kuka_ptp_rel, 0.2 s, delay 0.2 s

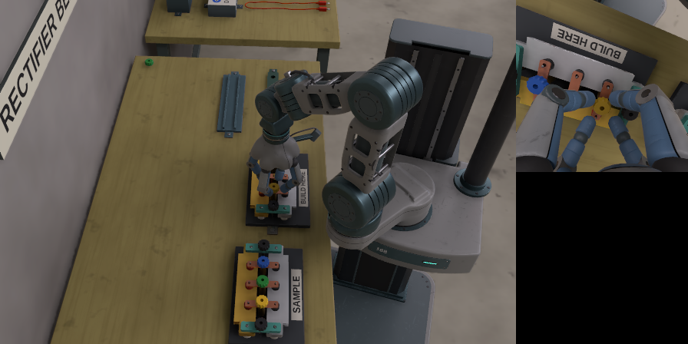R joints 35 82 -9 141 1 49 -107, 90 -298 84, 0 1 -100, 98 -18 -1, 34, tips 0 -26 157, 27 0 158, 0 27 157, -26 0 157. Torso joints 582. Base. Camera 960 -83 1122, -64 -19 -75, -30 96 1

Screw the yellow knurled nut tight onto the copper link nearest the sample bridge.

PTP_REL {A1 0.91, A2 -1.05, A3 -0.02, A4 0.75, A5 0.21, A6 -0.66, A7 -21.12}
GRIP(34.1)
